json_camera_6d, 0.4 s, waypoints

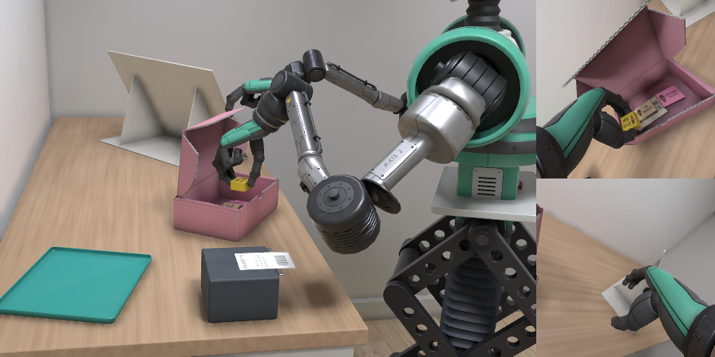R -58 -146 1671, -37 85 38, -90 -43 10, 66, tips 15 6 125, 24 87 126, 6 87 125, -10 40 66, -21 39 60. L -57 1 1351, -4 96 29, 94 14 -33, 27, tips 15 -24 124, 24 -66 126, 6 -67 125, -10 -42 56, -22 -41 51. Base. Camera 1403, 5 -95 -31
{"right": {"position": [-0.058, -0.146, 1.671], "rotation": [-0.250, 0.301, -0.920, -0.896, -0.432, 0.102], "gripper": 0.066, "thumb": [0.015, 0.006, 0.125], "index": [0.024, 0.087, 0.126], "middle": [0.006, 0.087, 0.125], "ring": [-0.010, 0.040, 0.066], "little": [-0.021, 0.039, 0.060]}, "left": {"position": [-0.057, 0.001, 1.351], "rotation": [0.351, -0.260, 0.900, 0.935, 0.139, -0.325], "gripper": 0.027, "thumb": [0.015, -0.024, 0.124], "index": [0.024, -0.066, 0.126], "middle": [0.006, -0.067, 0.125], "ring": [-0.010, -0.042, 0.056], "little": [-0.022, -0.041, 0.051]}, "base": [0.000, 0.000, 0.000]}

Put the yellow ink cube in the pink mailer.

{"right": {"position": [-0.059, -0.146, 1.671], "rotation": [-0.250, 0.300, -0.921, -0.896, -0.432, 0.102], "gripper": 0.065, "thumb": [0.015, 0.006, 0.125], "index": [0.024, 0.086, 0.125], "middle": [0.006, 0.087, 0.125], "ring": [-0.010, 0.040, 0.066], "little": [-0.021, 0.039, 0.059]}, "left": {"position": [-0.086, 0.025, 1.395], "rotation": [0.351, -0.263, 0.899, 0.935, 0.141, -0.324], "gripper": 0.013, "thumb": [0.017, -0.038, 0.121], "index": [0.023, -0.059, 0.124], "middle": [0.006, -0.062, 0.123], "ring": [-0.010, -0.043, 0.056], "little": [-0.021, -0.041, 0.051]}, "base": [0.000, 0.000, 0.000]}
